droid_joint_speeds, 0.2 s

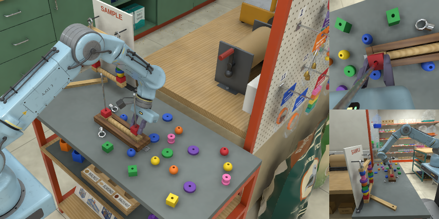R joints 2 57 -4 83 -23 83 -30, 562 -50 72, -50 0 -87, 0 100 0, 29. Torso joints 577. Camera -66 -765 963, 57 51 -65, 68 -73 2

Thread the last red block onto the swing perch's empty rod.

[0.01, 0.12, 0.01, 0.00, 0.06, -0.15, 0.06, 1.00, 0.000]
